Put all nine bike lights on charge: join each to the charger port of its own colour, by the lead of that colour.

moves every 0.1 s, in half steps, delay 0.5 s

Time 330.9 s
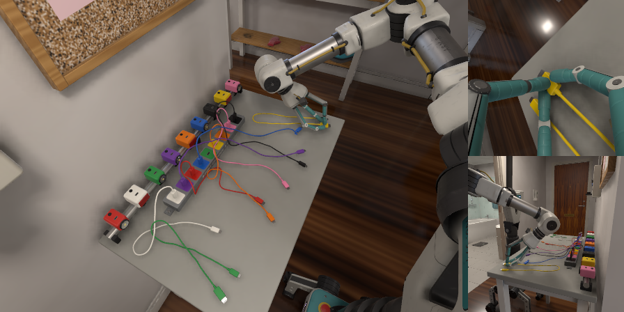C552 R574663414572569488432573511005t500499697i513505699m488504699e603570407

R470410490509510537500t500503499m519496493
R462414489509510537500i481495494
R452422487509510537500
R443430484510510539500
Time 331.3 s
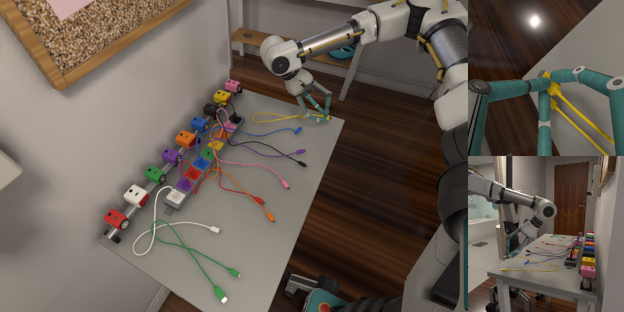C552 R572652414563576488425565514005t500500697i513505699m488505699e613568406

R435442483512510539500i481495493
R427452482512510539500
R423468483513510536500m519496493
R419480484513510536500
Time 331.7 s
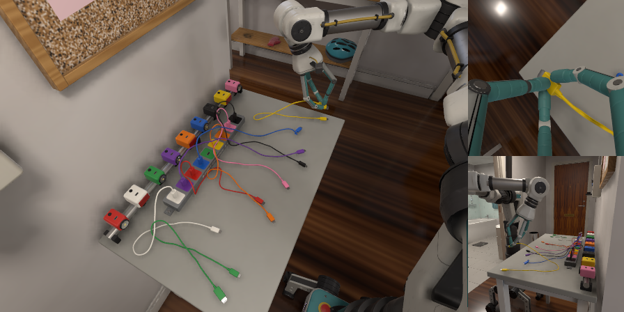C552 R566638413544589489414545522005t500499697i513505699m488505699e625569404

R417494484514510538500t500502499
R417506486514510538500
R417516488514510538500
R420526489516510538500i480496493
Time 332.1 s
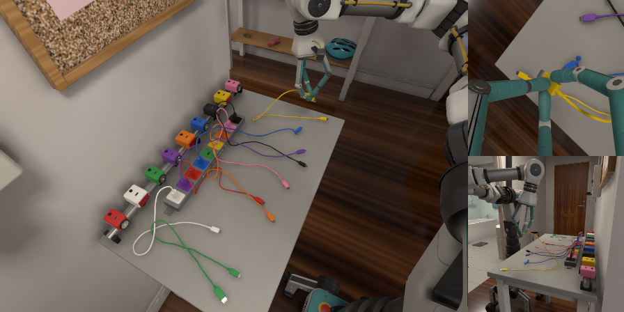C552 R554629411522597494407523529005t500500697i513505699m488505699e628569403

R422534491516510538500t500502500m520496493
R424540493518510538500
R428544494518510538500
R431548496517508536500
